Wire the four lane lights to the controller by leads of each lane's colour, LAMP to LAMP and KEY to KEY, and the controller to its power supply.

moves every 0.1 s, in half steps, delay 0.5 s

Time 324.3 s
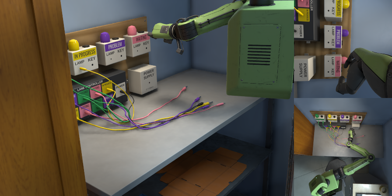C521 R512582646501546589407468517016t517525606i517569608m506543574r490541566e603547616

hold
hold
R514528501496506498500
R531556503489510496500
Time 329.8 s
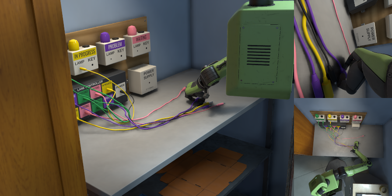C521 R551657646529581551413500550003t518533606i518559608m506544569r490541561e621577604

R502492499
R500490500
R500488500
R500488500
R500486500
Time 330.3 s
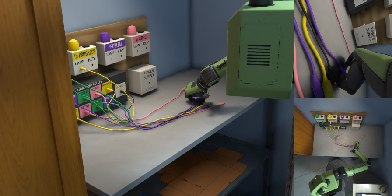C521 R551657646529581551413500550003t518533606i518559608m506544564r490542557e621577604

R500482500502502499500
R500472500507504496500
R499458498513508494500
R476446494515496493500e438430531
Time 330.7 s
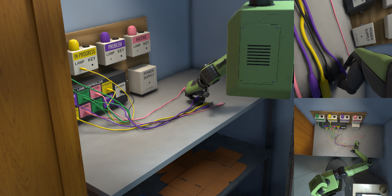C521 R551655646529581551413499550003t518533606i518559608m506545563r490542556e620573607

R441442489512474490500e447442524
R413442484511456488500t500507496i502491495r500501500e478478508
R402440483511448488500t500506497i501492496e488488505
R403440484512444490500t500507496i502491495e480476507
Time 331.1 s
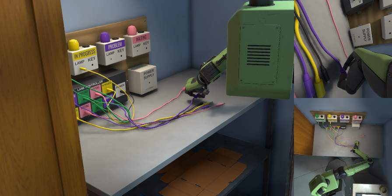C521 R551651646530579553414499551003t518533606i518559608m506545563r490542556e615564611

R410444486511446491500t500509495i502489494e478470505
R419450487510450494500t501511494i503488493
R430454488510456494500t501513493i503486492
R444462492509464495500t502514492i503485490
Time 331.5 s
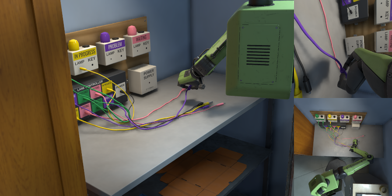C521 R540639644525572565407500537003t518533606i518559608m506545563r490543556e607555615

R455472493506470498500t501512493i500487491
R471482493504480499500t501507496i502490494m500501499r499500499
R487490497t500505497i501493496
R497498500500498500500t500503498
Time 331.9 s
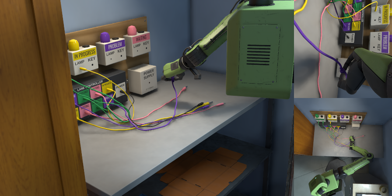C521 R521627641502565576400505499003t518533606i519559608m506545563r490543556e602549616

Ri501493496
Rm500499500
hold
R494500505497500503500
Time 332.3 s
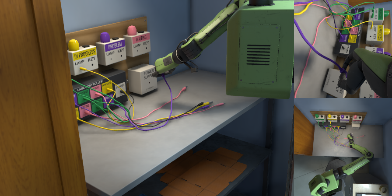C521 R510620640487561578403509477002t518534605i520558608m506545563r490543556e599543616

R483498514488498505500
R477498522483496504500
R478498521481494503500
R486498514486496502500
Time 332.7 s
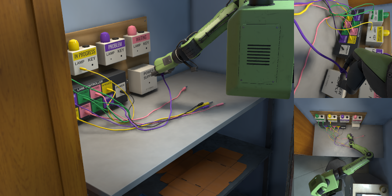C521 R510620640486561578403509476003t518534606i518559608m506545562r489543555e598543616

hold
hold
hold
hold
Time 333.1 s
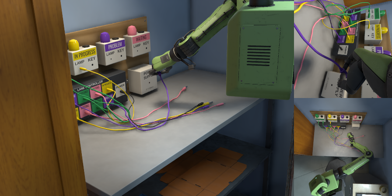C521 R506620643483567572404504474002t518534606i518559608m506545562r489543555e595540617

hold
hold
B500500501
B500500511
B500500526
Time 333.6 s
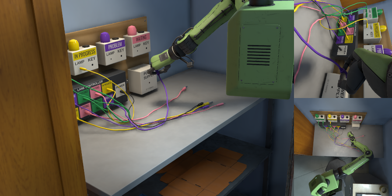C521 R505620644482570569404502472002t518534606i518559608m506545562r489543555e593538617

B500500539
R496498498 B500500538
B500500524
R502500499
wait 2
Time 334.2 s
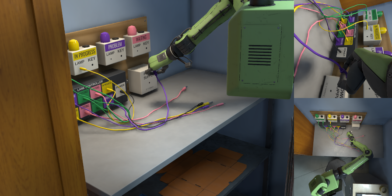C521 R501620641479570568405502469002t518534606i518559608m506545562r489543555e589538617

hold
R497500500
hold
hold
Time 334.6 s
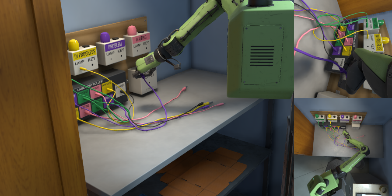C521 R488620634475570566408503462002t518534606i518559608m506545562r489543555e579537617

R498498501500498500500
R488488507500490500500
R479478515500482500500
R476476518499478498500
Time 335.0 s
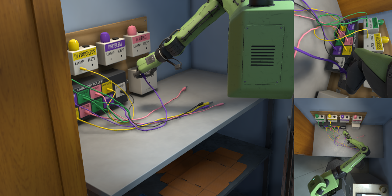C521 R489620635475570566407502462002t518534606i518559608m506545562r489543555e579537617

R479476518495474497500
R480474517489474493500
R483474517487474487500
R484472516490476482500
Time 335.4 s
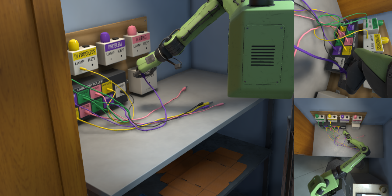C521 R488619635473570566409502460002t518534606i518559608m506545562r489543555e579537617

R484468516492478478500t501504498i502492495
R484466516496480477500i501493496
R483466514499484477500
R483472511500488479500i501493496
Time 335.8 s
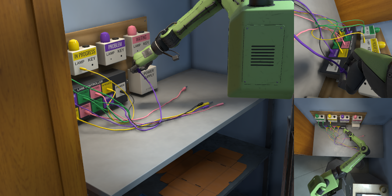C521 R483614639463574557417502444002t518534606i518559608m506545562r489543555e577533616

R486478509501490483500t500504498
R493488504
R498496501500498497500
hold
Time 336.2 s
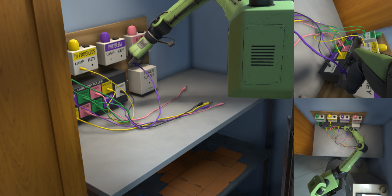C521 R480609642465581547427509432002t518534606i519559608m506545562r489543555e565524612

hold
hold
hold
R494500505505500496500
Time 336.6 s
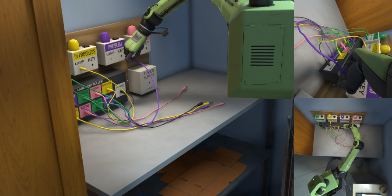C521 R477604644473585545436519426003t518534606i518559608m506545562r489543555e556520609

R488498510508500494500
R482498513509500492500
R481500508509500492500
R485500507508500494500
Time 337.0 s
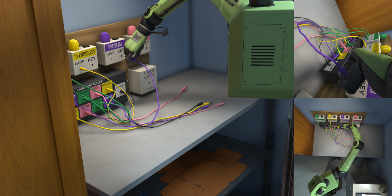C521 R477604644473585545436519425003t518534606i518558608m506545562r489543555e556520609

R492500506505500496500
R494498505503500497500
R495500504503500497500
R495500504
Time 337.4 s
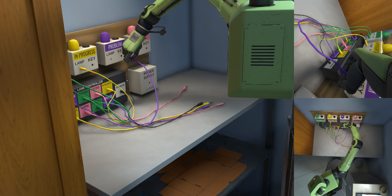C521 R476604646475584548437523426003t518534606i518558608m506545562r489543555e551520607

R497498503502500499500
hold
R499498498
R499494498
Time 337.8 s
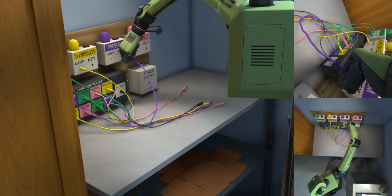C521 R473604647479583552438529427003t518534606i518558608m506545562r489543555e547520605

R497490497498500501500
R496490498500500500500
R496492501
hold
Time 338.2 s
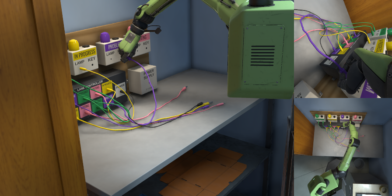C521 R472604648480583553438531428003t518534606i518559608m506545562r489543555e545520605

hold
hold
hold
hold
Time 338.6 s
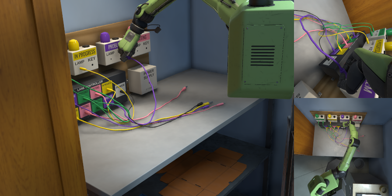C521 R472602648479583552438530427003t518534606i518559608m506545562r489543555e545519604

hold
R502500499
hold
hold
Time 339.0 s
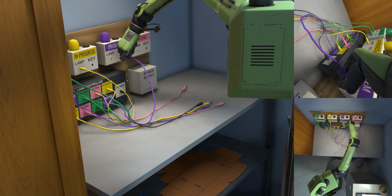C521 R471602648480583552438531427003t518533606i518559608m506545562r489543555e545519604

hold
Rt499504497
hold
hold
R495500507503500497500t499506497i502491495m500500501r501500501
